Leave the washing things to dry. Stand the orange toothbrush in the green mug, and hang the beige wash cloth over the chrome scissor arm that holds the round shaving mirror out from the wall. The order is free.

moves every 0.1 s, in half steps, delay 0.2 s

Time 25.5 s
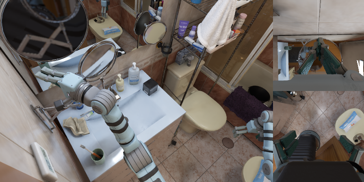C552 R671734350500600500599500486120e663695293 L429602344410496543503400499000e508651294

L524582466459492488500
L532590464453492486515
L540596465451490485500
L547600468453490486510
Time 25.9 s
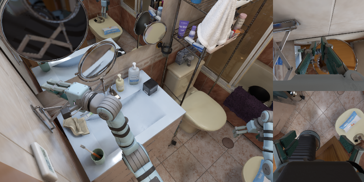C552 R671734350500600500599500486120e663695293 L433615338408511538497402522017e506660296

L548606474451490488500
L541608479451492488510
L535610487451496488500
L527612498453500489509
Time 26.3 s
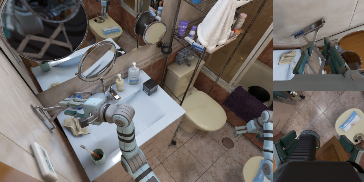C552 R671734350500600500599500486120e663695293 L443637332408528526489416553035e504675297

L515614509452504491500
L505612519456508491506
L496608532462514491500
L485604542468518493500
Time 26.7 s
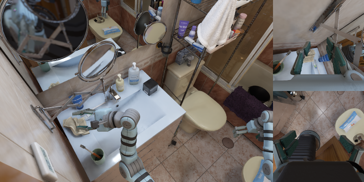C552 R671734350500600500599500486120e663695293 L448661332409539516487439578052e502689294

L476600547473522492500
L471598551476526489500
L467592553480530487500
L460590555481534485500
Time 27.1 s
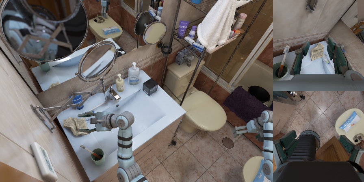C552 R671734350500600500599500486120e663695293 L444683342413547517496460592055e500697289

L457584553481536485500
L458578548484536485500
L464570543487538487500
L469560537490536490500
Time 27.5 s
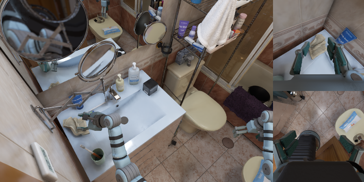C552 R671734350500600500599500486120e663695293 L435703353424560527515475596055e499697288

L475552529493532492500
L486540522496526495500
L493520512500516497500
hold
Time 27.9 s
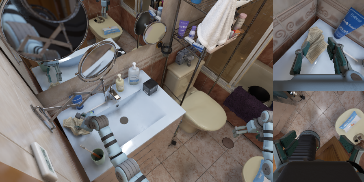C552 R671734350500600500599500486120e663695293 L428717360437568538535481592055e499691290

hold
hold
hold
L500500500
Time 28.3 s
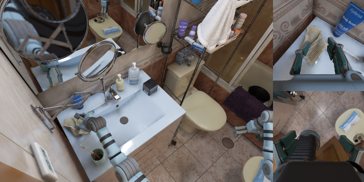C552 R671734350500600500599500486120e663695293 L428718361440568541539481590055e498689290

L498508499
L498524496500494500500
L496534492502490501500
L496536492502490501500
L498528493
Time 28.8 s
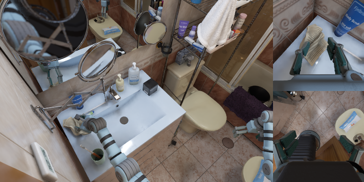C552 R671734350500600500599500486120e663695293 L427722361439568539537481591055e499690290

L501514496
L501502498500498500500
hold
hold
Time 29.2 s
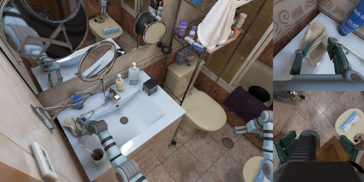C552 R671734350500600500599500486120e663695293 L427727360437568537534480592055e499693290

hold
L500502497
L500506497
L500510500
L500512500
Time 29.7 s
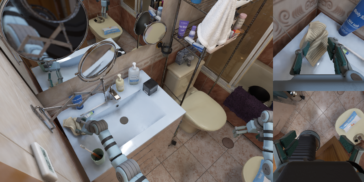C552 R671734350500600500599500486120e663695293 L427727360437568537533481592055e499693290

L501510498
L501510498
L498510499
L498510499
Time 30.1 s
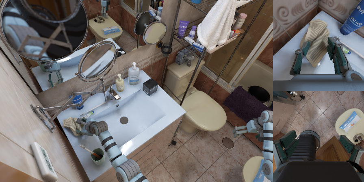C552 R671734350500600500599500486120e663695293 L427729359437568537533481592055e499694290

L501510498
L501510498
L500510500
L500510500
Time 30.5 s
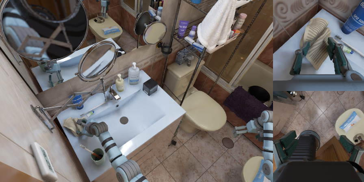C552 R671734350500600500599500486120e663695293 L427732359437568537533480592055e499695290

L500500500
hold
hold
hold
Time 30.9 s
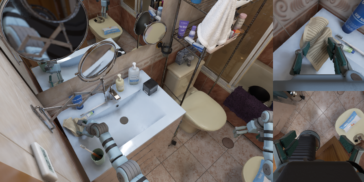C552 R671734350500600500599500486120e663695293 L427732359436568537533481592055e499695290

hold
hold
hold
L500504500500500497500
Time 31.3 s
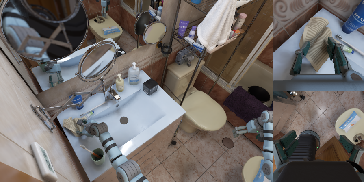C552 R671734350500600500599500486120e663695293 L427732359436568537533481592055e499694290

L499506502
L499508502
L499508502501500498490
L499508502504500498500
L499508502505500496490
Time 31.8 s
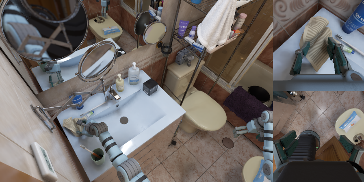C552 R671734350500600500599500486120e663695293 L427732359437568537533481592055e500692291

L498508499508500496490
L498508499511500496490
L497508500512500494490
L497508500513500493490
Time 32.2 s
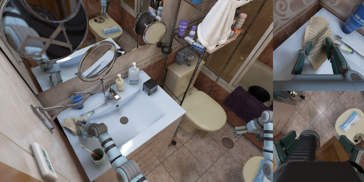C552 R671734350500600500599500486120e663695293 L427733359437568539532477592037e499695289

L497508500509500495490
L497510500504500498490
L499508502501500498491
L499508502498500499495
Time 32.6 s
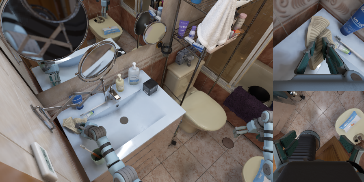C552 R671734350500600500599500486120e663695293 L426733359439566544531469590018e496699285

L497510500
hold
hold
L497510500498500499495
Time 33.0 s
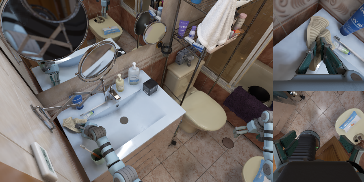C552 R671734350500600500599500486120e663695293 L426733359440566545531468589010e496698285

L497510500498500499495
L497508500
hold
hold
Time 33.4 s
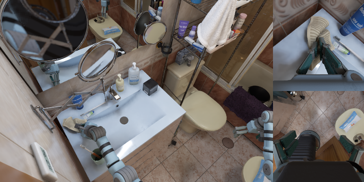C552 R671734350500600500599500486120e663695293 L426733359440566545531467589005e496698285

L503488500
L508464499499500502490
L514438498
L521420496503496500500
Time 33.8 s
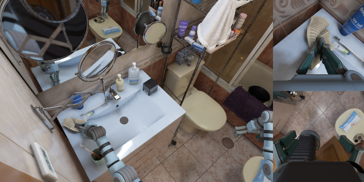C552 R671734350500600500599500486120e663695293 L427732359440566545531468589005e496698285

L530402490507490500500
L535392484512486504500
L538390477516482505500
L540392471520480503500
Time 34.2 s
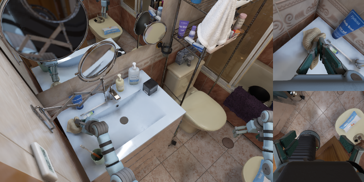C552 R671734350500600500599500486120e663695293 L431715358438565544528466590004e494698282

L542392462525478504500
L544392456528478504500
L542394452530480503500
L542394449534482501500
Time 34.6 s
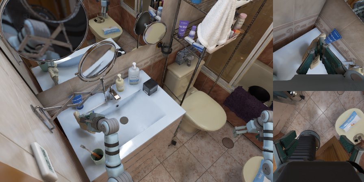C552 R671734350500600499599500486120e663695293 L441691352429555545518453586004e491696279

L536396450534486501500
L535392448537486501500
L525390451540486501500
L514388455541486499500
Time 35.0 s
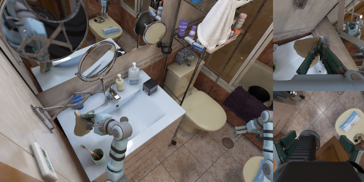C552 R671734350500600500599500486120e663695293 L450669341423542548509433574004e488692277

L498384460546486495500
L486382466549484492500
L473386476550482488500
L463386486551480483500
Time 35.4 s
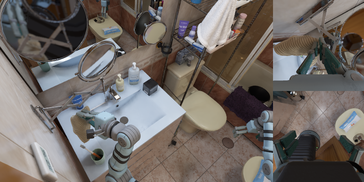C552 R671734350500600500599500486120e663695293 L453644331419529551501414551004e491684283

L459390501549482482500
L460398512548482484500
L462410523544484489500
L464422533542488492500
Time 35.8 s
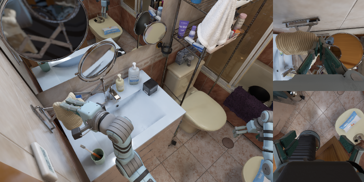C552 R671734350500600500599500486120e663695293 L445621329417525550482403519004e502666294

L463440542543494493500
L459458547545498494500
L455480549545500491500
L456498544542502492500
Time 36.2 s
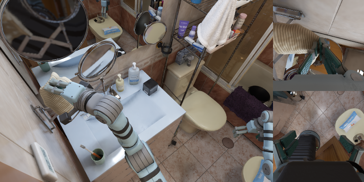C552 R671734350500600500599500486120e663695293 L437605336415520549471405489004e509647293

L472502526526502495500
L491498508511502499500
L500496500
hold
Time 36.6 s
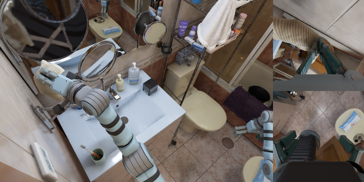C552 R671734350500600500599500486120e663695293 L428604345416512554466413465004e508642289

hold
hold
hold
hold
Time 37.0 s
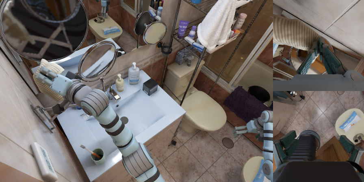C552 R671734350500600500599500486120e663695293 L428603345417511554466413464004e507642289

hold
hold
hold
hold
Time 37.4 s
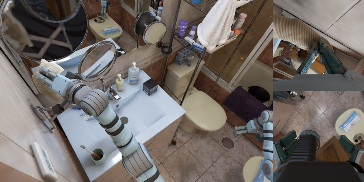C552 R671734350500600500599500486120e663695293 L428604345417511554466413464004e507642289

hold
hold
hold
hold
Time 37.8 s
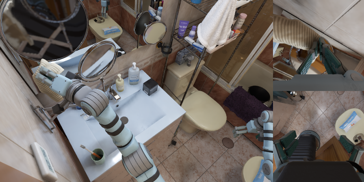C552 R671734350500600500599500486120e663695293 L428604345417511554466413464004e507642289

hold
hold
hold
hold
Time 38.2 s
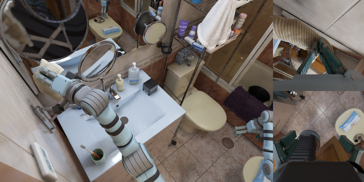C552 R671734350500600500599500486120e663695293 L428603345417511554466413464004e507642289

hold
hold
hold
hold
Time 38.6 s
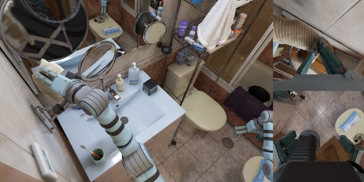C552 R671734350500600500599500486120e663695293 L428604345417511554466413464004e507642289

hold
hold
hold
hold
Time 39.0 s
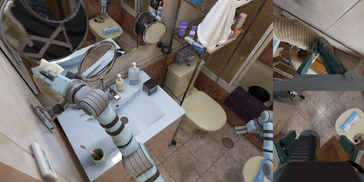C552 R671734350500600500599500486120e663695293 L428604345417511554466413464004e507642289

hold
hold
hold
hold
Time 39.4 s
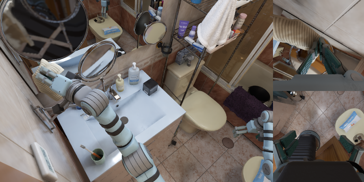C552 R671734350500600500599500486120e663695293 L428604345417511554466413464004e507642289

hold
hold
hold
hold
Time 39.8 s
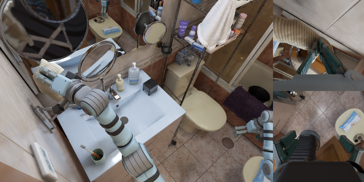C552 R671734350500600500599500486120e663695293 L428604345417511554466413464004e507642289

hold
hold
hold
hold
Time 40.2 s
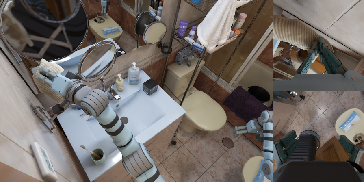C552 R671734350500600500599500486120e663695293 L428604345417511554466413464004e507642289

hold
hold
hold
L501530496499496494500
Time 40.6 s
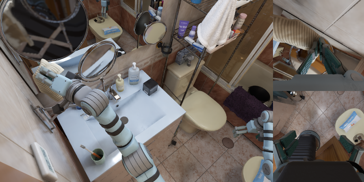C552 R671734350500600500599500486120e663695293 L428604345417511554466413464004e507642289

L502562494497490490500
L502578494497486488500
L503582492495486486500
L509574485494484488500
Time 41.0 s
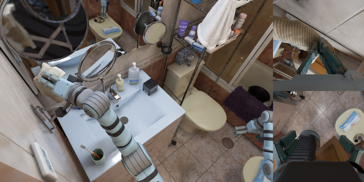C552 R671734350500600500599500486120e663695293 L429609344415513552464414464004e506649292

L516566477496484489500
L522554472497484490500
L524546466498482493500
L524542466498484493500
